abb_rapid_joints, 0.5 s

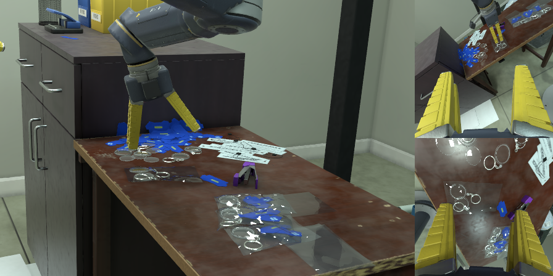R joints 74 6 -100 74 -149 100 -3, 652 0 84, 21 -20 -96, 69 -66 29, 110. L joints 22 82 -59 137 0 -24 -127, 448 288 219, 70 -54 -46, -70 -62 -35, 110. Camera -325 -728 450, 81 51 -28, 55 -84 5
T_ROB_R: MoveAbsJ [73.9,6.3,-99.5,74.5,-149.0,99.5,-2.6], vmax, fine, tool0;
T_ROB_R: g_MoveTo 110.1;
T_ROB_L: MoveAbsJ [21.5,82.0,-59.5,136.6,-0.5,-23.5,-126.9], vmax, fine, tool0;
T_ROB_L: g_MoveTo 110.1;

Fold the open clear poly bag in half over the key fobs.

T_ROB_R: MoveAbsJ [69.5,5.8,-94.0,61.1,-133.7,89.8,-13.5], vmax, fine, tool0;
T_ROB_R: g_MoveTo 65.8;
